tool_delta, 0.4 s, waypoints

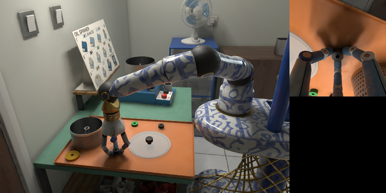R -135 576 705, 0 100 0, -93 0 36, 24, tips 0 -20 146, 18 10 146, -17 10 147. Base. Camera 594, -2 44 90, 100 4 0

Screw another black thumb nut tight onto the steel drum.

R500500500500500500483t500507498i491495496m509495496 B500500500
